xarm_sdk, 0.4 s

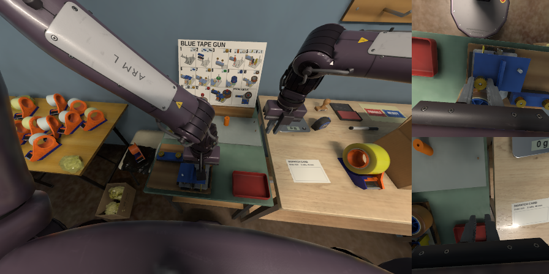R 484 -207 1042, 0 0 -100, 0 -100 0, 16. L 347 41 960, 0 0 -100, -2 100 0, 24. Base. Head 6 53. Camera 130 6 1437, 60 6 -80, 10 -100 0
right.set_servo_cartesian([484.2, -207.3, 1042.2, -179.8, 0.1, 0.0])
right.set_gripper_position(125)
left.set_servo_cartesian([346.9, 40.8, 959.8, 179.8, 0.2, -178.8])
left.set_gripper_position(182)
base.move(0.0, 0.0, 0.0)
head.move(5.7, 52.6)

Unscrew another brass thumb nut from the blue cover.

right.set_servo_cartesian([484.0, -207.3, 1042.2, -179.8, 0.1, 0.0])
left.set_servo_cartesian([347.0, 41.0, 960.2, 180.3, 0.0, -141.4])
left.set_gripper_position(109)
head.move(5.8, 52.6)
